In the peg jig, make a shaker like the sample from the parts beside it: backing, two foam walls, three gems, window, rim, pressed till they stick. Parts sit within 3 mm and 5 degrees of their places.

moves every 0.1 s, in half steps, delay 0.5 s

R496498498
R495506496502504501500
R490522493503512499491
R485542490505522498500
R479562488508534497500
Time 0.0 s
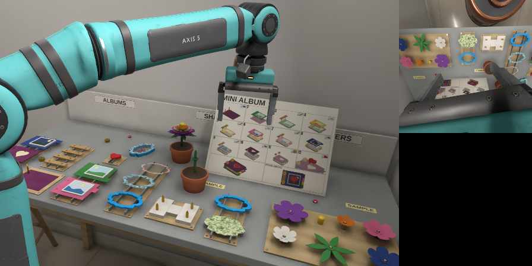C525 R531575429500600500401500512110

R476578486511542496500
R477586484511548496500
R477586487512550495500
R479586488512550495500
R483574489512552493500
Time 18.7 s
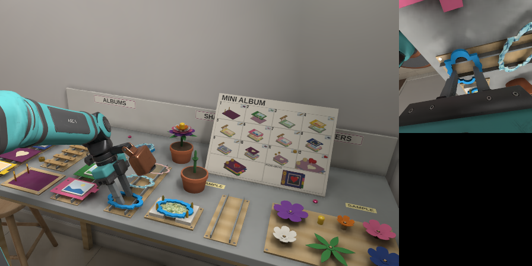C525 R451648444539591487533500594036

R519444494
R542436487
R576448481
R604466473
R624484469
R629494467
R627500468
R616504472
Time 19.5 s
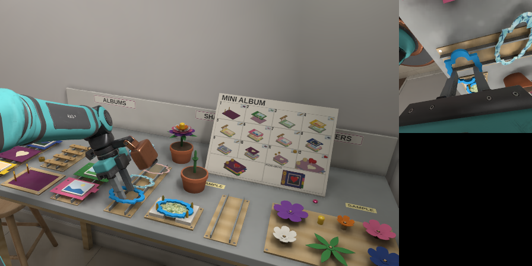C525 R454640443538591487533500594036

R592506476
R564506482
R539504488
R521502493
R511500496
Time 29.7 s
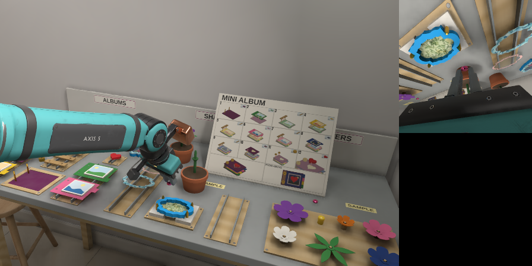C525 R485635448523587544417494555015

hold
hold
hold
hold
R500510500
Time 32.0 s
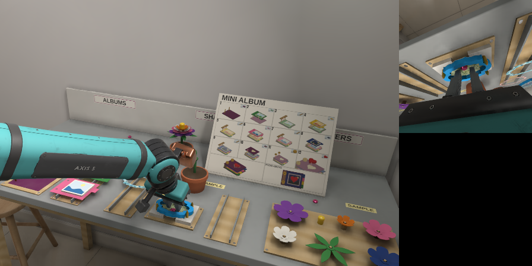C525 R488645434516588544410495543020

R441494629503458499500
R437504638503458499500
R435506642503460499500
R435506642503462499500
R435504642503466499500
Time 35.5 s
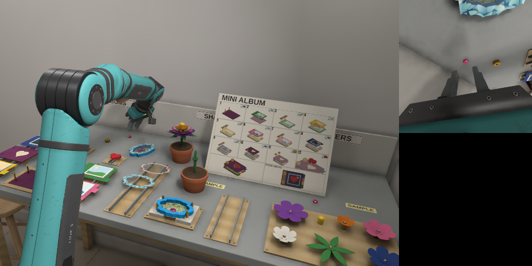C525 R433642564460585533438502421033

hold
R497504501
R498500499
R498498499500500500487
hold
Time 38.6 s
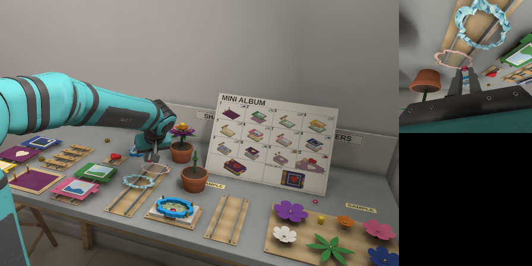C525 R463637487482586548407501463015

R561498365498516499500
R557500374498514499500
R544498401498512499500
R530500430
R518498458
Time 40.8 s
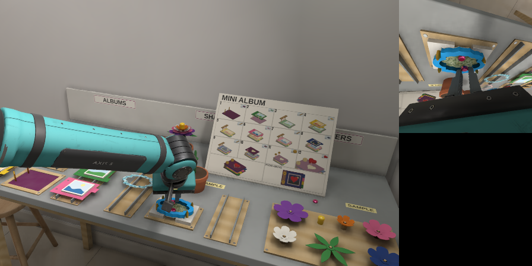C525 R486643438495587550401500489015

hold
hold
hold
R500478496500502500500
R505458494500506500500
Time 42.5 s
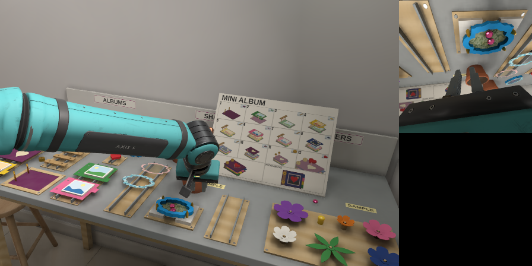C525 R508633440507587549401500515020

R647506518498550499500
R646510520498550499500
R646512520498548499500
R646514520501546498500
R644516519501542498500
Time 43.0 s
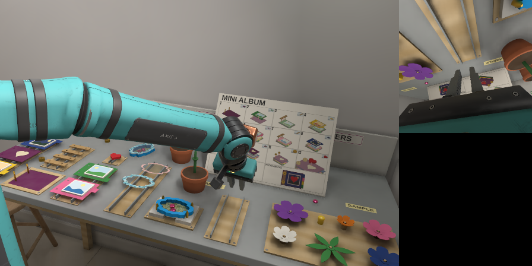C525 R537633444522587544411500545020

R642518518501540498500
R636520517499534497500
R625518517499528497512
R598514514501520498500
R569510509501514498500
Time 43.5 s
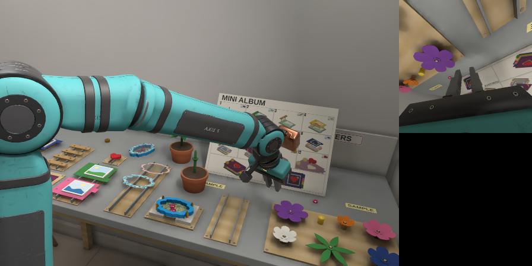C525 R566635448534588534430500571020

R540504504
R521500502
R511500501
R504498500500502500500
hold
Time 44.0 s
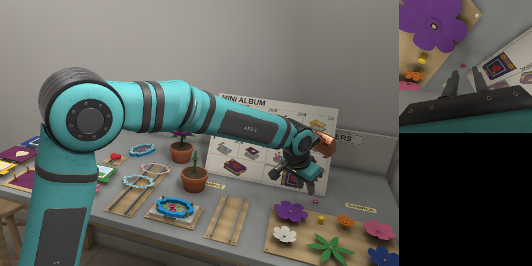C525 R592639451541588526447500585032

hold
hold
R505510503
R513524506
R519540511
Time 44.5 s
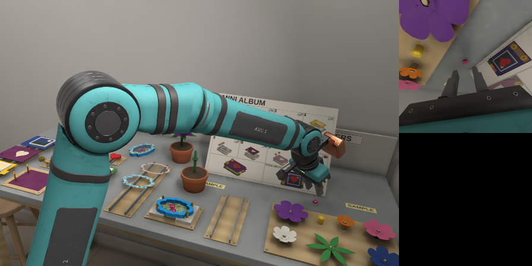C525 R597640452542587524450500587032

R521546512500500500493
R519544511
R515534510
R511522505
R505512503
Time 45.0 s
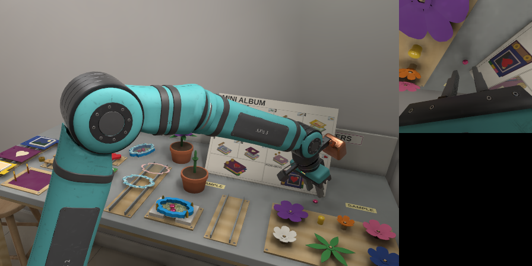C525 R599643453542587524451500587032

hold
hold
R498496499501500498488
hold
hold
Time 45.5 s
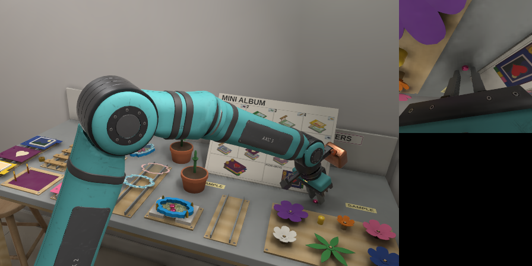C525 R602651455542588524451500587025

R498496499500500500500
hold
R498496499500500500497
hold
hold
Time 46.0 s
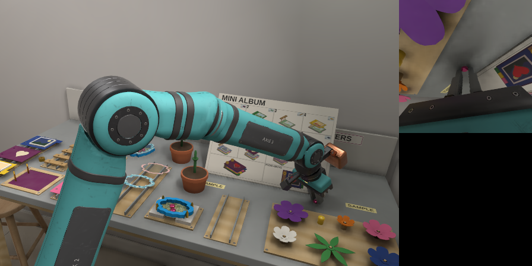C525 R602651455542587524451500587015

hold
R490482493
R479462488
R457440479
R434426475
R404434473
R382450474501500498500
R366468475
R359476474501500498500
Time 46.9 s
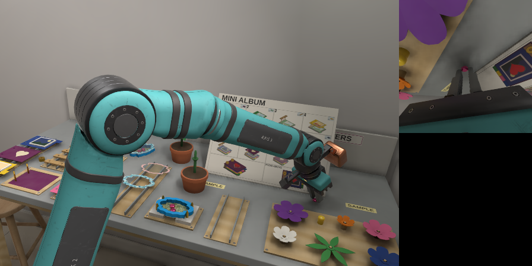C525 R601648454542587524451500587015

R357480473
R357482475501500498500
R357486475
R355488474
R355492474501500498500
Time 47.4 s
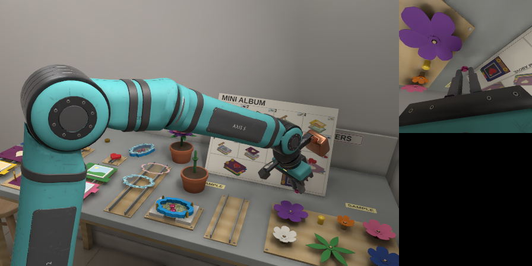C525 R578637449543587524451500587015

R355492474
R355496474
R355498474
R355500474503500499500
R357502473
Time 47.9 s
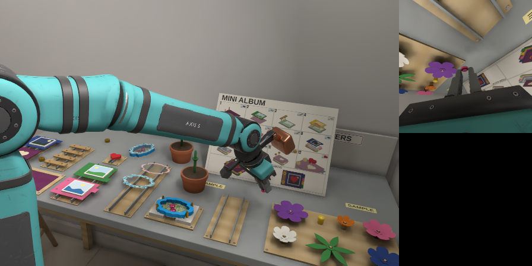C525 R553635445544586525451500587015

R357504473
R357506473
R363508476500500500500
R374508476
R402508481
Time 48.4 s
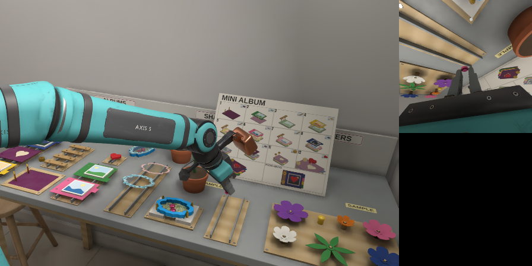C525 R525635441546585525451500587015

R431506486
R460504491
R476500495
hold
hold
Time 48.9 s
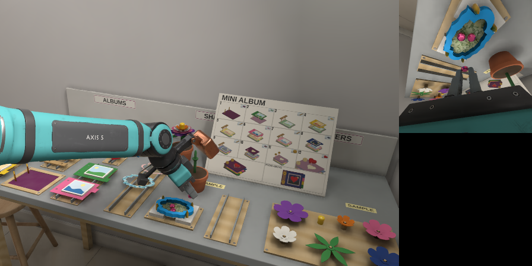C525 R497636436547585526451500587015

hold
R498500499
hold
hold
hold
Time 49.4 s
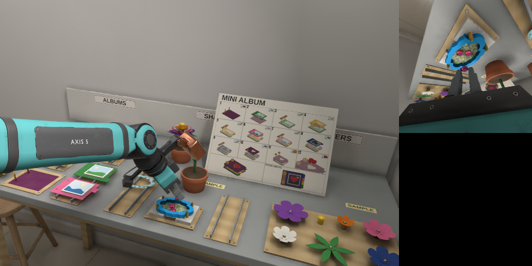C525 R491637435546585526451500587015

R501508498
R503520499
R504532500
R506536501
R504532500
R504526502
R501518498
R500510500500500500505
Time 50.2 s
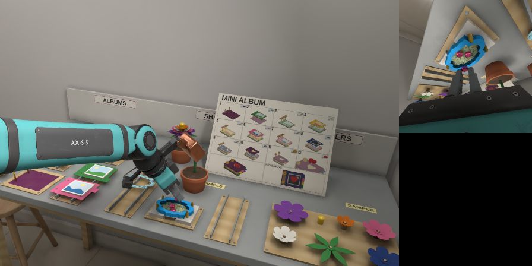C525 R491638435546585526451500587015

hold
hold
hold
R501498498
hold
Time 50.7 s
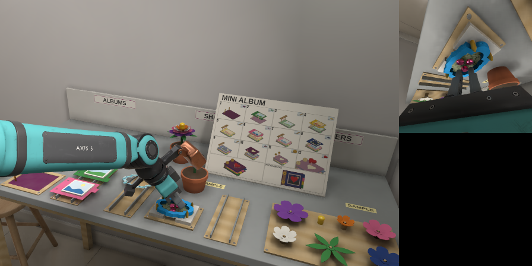C525 R492645436546585526451500587015

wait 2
R497478496500504500500
R493456497500510500510
R484436514499520502500
R473430538499530502524
R461442575498540504500
R453464602499546506519
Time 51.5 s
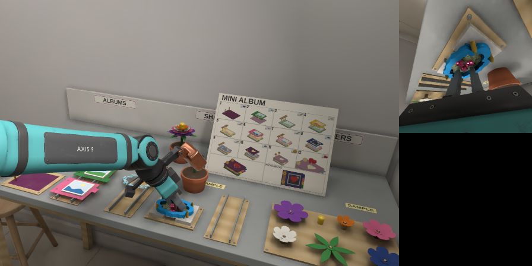C525 R492645436546585526451500587020

R449482618499550506500
R447494623499552506510
R446498625499554506500
R445504622499554506500
R444508624499554506500
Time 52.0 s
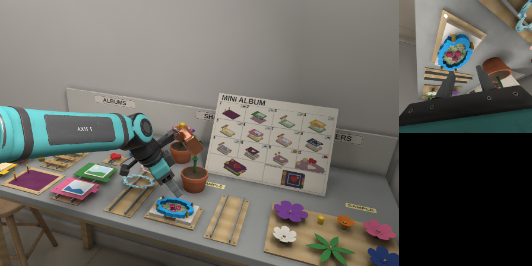C525 R487634445549586515470500595068

R443512626500552504500
R443516626500546504500
R447518619502540505511
R458516595503528504500
R469512567501518503500
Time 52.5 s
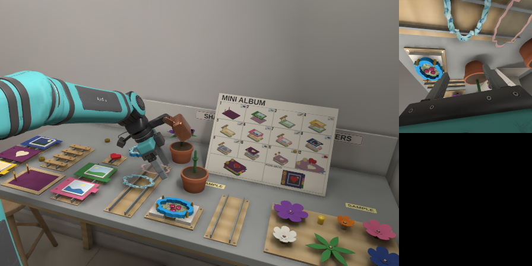C525 R477634469547588497506500600078

R483506540
R489502523502506501500
hold
hold
R499498502500500500500
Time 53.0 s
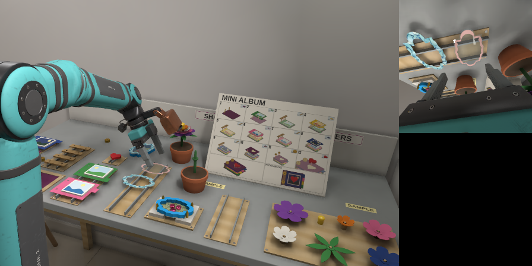C525 R468637490543589487530500596089

hold
hold
hold
R499496497
hold
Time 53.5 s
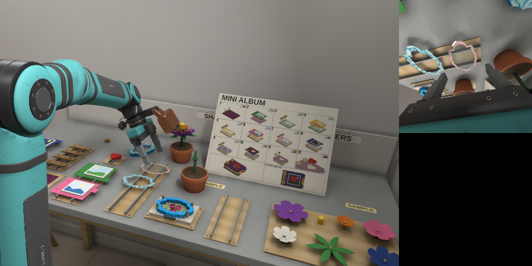C525 R467638494543589486533499594089

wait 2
R502510496
R505524494
R511540492
R513550491500500500493
R512548493
R510538494
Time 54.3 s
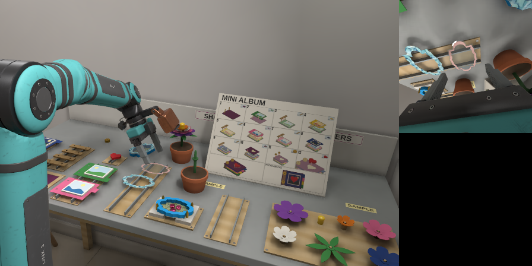C525 R467638494543589485533500595089

R504524495
hold
hold
R501500498
R501498498500500500490
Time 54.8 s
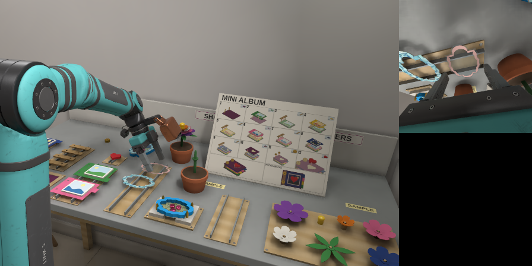C525 R469647493543589485533500594082

hold
hold
hold
hold
R498498499500500500497
hold
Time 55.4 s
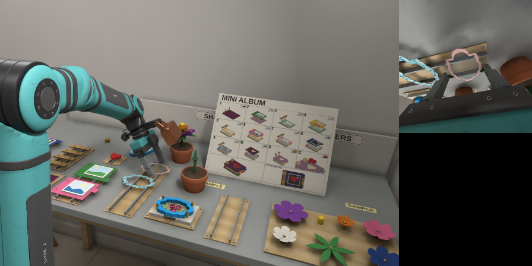C525 R469648492543589485533500594082

hold
R501480498
R503462495
R507440477
R516432454
R527444422
R536460395
R542478378
R545488371
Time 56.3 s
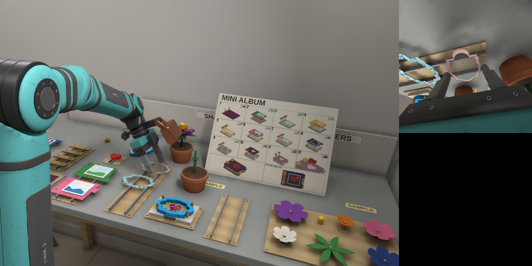C525 R469646493543589485533500594075

R547494367500500500500
R548498365
R546502364
R545504366
R543508374
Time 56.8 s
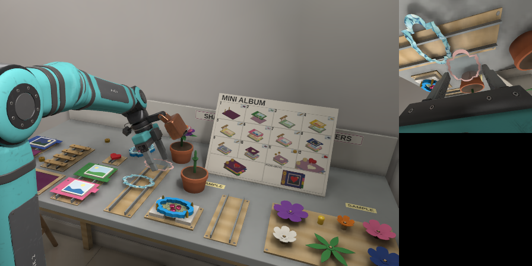C525 R474637478542589485533500595075

R538510385
R530508410
R520506436
R512502461
R507500477
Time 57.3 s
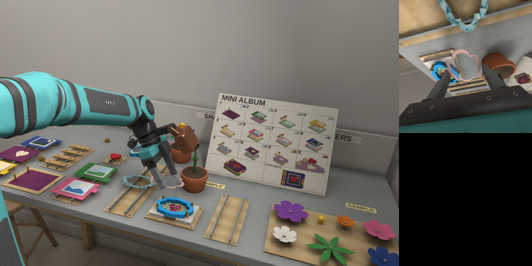C525 R483637452542590486533500595075

R504500487
hold
hold
hold
R499502497500496500500
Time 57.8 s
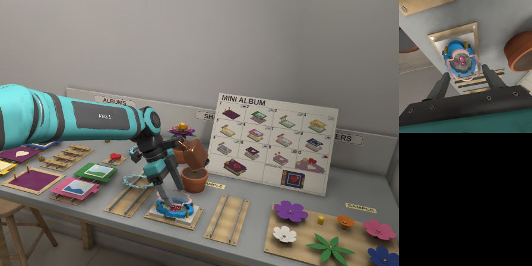C525 R489639435542590486533500595075

R499506497500494500500
R499512497500492500500
R499516497500492500500
R499520497
R499520497
R500514500
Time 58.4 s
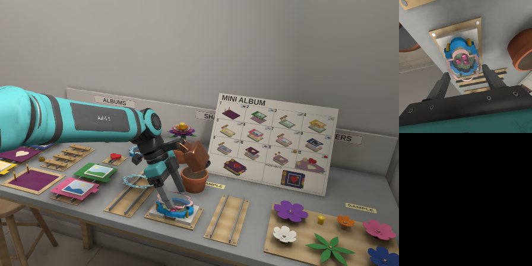C525 R490639434542589486532500595075

R500508500502500501510
hold
hold
hold
hold
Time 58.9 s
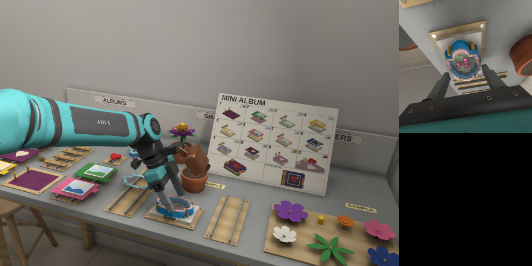C525 R490642434543589487528500596075

hold
R498482499
R494466504500500500485
R476456522
R457456543500502500470
R435468566
R420478583500504500485
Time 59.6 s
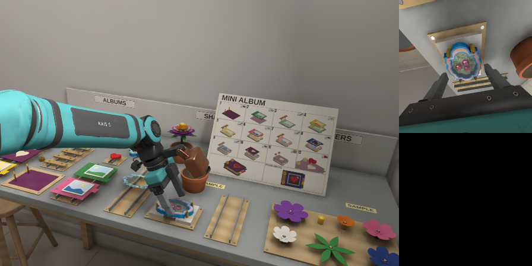C525 R490644434542590488528500596085

R412488590
R409492596501504503500
R407498595
R407502595501504503500
R412508590
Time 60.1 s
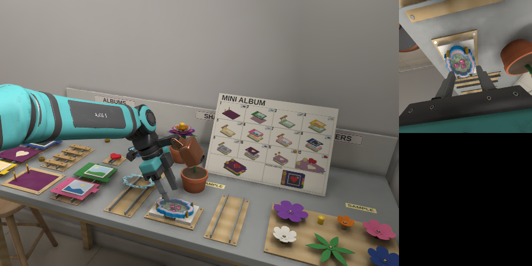C525 R485637439543590487529500596049

R420508581501502503489
R438508563
R455506543
R473502524
R484500514
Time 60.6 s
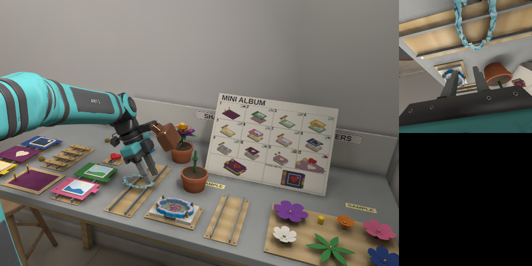C525 R466636460542590486531500595035

R492500507
hold
hold
hold
R503510499
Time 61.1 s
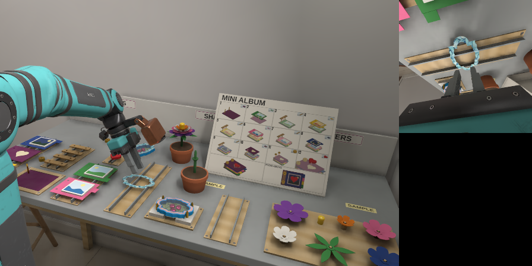C525 R456637470541590486532500595024

R505524498
R508540497
R509550495
R509546495
R509538495
R506524496
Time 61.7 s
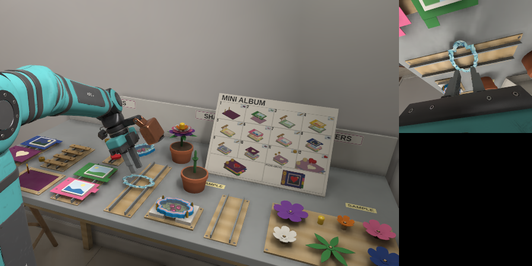C525 R455638471541590486532500595024

R504512497500502500513
R501504498
hold
hold
hold
